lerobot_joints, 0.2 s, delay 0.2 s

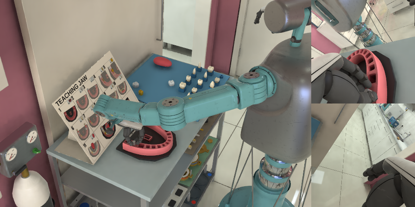R joints 67 74 -28 137 73 -103 61, 400 -330 272, 0 0 -100, 98 -20 0, 96, tips 15 -12 123, 21 106 124, 4 106 125. L joints 82 74 -90 58 121 -100 -132, 370 536 61, 0 0 -100, 42 91 1, 8, tips 22 -35 124, 23 -60 125, 5 -56 124. Torso joints 305. Base. Camera -495 1204 1133, 58 -52 -63, -67 -75 1
{"right_j1.pos": 67.5, "right_j2.pos": 74.0, "right_j3.pos": -28.2, "right_j4.pos": 136.5, "right_j5.pos": 73.0, "right_j6.pos": -103.5, "right_j7.pos": 61.0, "right_grip.pos": 100, "right_thumb_x.pos": 15.0, "right_thumb_y.pos": -12.0, "right_thumb_z.pos": 123.1, "right_index_x.pos": 21.2, "right_index_y.pos": 105.6, "right_index_z.pos": 124.3, "right_middle_x.pos": 4.1, "right_middle_y.pos": 106.3, "right_middle_z.pos": 125.3, "left_j1.pos": 82.1, "left_j2.pos": 73.5, "left_j3.pos": -89.6, "left_j4.pos": 58.0, "left_j5.pos": 121.2, "left_j6.pos": -100.5, "left_j7.pos": -132.1, "left_grip.pos": 9, "left_thumb_x.pos": 21.9, "left_thumb_y.pos": -34.8, "left_thumb_z.pos": 124.1, "left_index_x.pos": 23.2, "left_index_y.pos": -59.7, "left_index_z.pos": 124.8, "left_middle_x.pos": 5.5, "left_middle_y.pos": -56.5, "left_middle_z.pos": 124.0, "t1.pos": 304.7, "forward.pos": 0.0, "left.pos": 0.0, "turn_left.pos": 0.0}

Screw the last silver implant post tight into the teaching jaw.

{"right_j1.pos": 67.4, "right_j2.pos": 74.0, "right_j3.pos": -28.2, "right_j4.pos": 136.5, "right_j5.pos": 73.0, "right_j6.pos": -103.5, "right_j7.pos": 61.0, "right_grip.pos": 100, "right_thumb_x.pos": 15.0, "right_thumb_y.pos": -12.0, "right_thumb_z.pos": 123.1, "right_index_x.pos": 21.2, "right_index_y.pos": 105.6, "right_index_z.pos": 124.3, "right_middle_x.pos": 4.0, "right_middle_y.pos": 106.3, "right_middle_z.pos": 125.3, "left_j1.pos": 75.0, "left_j2.pos": 88.7, "left_j3.pos": -86.6, "left_j4.pos": 74.1, "left_j5.pos": 134.0, "left_j6.pos": -72.4, "left_j7.pos": -97.3, "left_grip.pos": 11, "left_thumb_x.pos": 21.9, "left_thumb_y.pos": -33.8, "left_thumb_z.pos": 123.1, "left_index_x.pos": 23.2, "left_index_y.pos": -60.7, "left_index_z.pos": 124.8, "left_middle_x.pos": 5.4, "left_middle_y.pos": -59.3, "left_middle_z.pos": 124.0, "t1.pos": 304.7, "forward.pos": 0.0, "left.pos": 0.0, "turn_left.pos": 0.0}
